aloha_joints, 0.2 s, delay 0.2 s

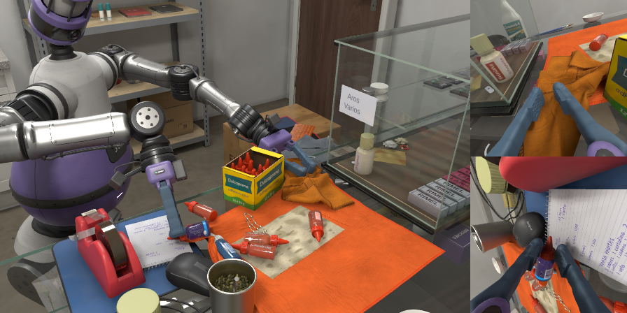R joints 130 64 -123 99 -113 86 -171, 549 -506 47, 40 -50 -77, -25 75 -62, 20. L joints 89 -19 -95 27 -124 18 41, 758 -194 20, 79 -54 -28, -56 -83 0, 16. Torso joints 114. Camera 806 -1128 564, -20 85 -48, 97 22 -1
[1.556, -0.332, -1.667, 0.465, -2.173, 0.306, 0.709, 0.16, 2.265, 1.113, -2.146, 1.732, -1.966, 1.492, -2.987, 0.20, 0.114]

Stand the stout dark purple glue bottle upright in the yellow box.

[1.550, -0.339, -1.667, 0.449, -2.152, 0.307, 0.685, 0.16, 2.266, 1.119, -2.148, 1.734, -1.968, 1.491, -2.991, 0.14, 0.114]
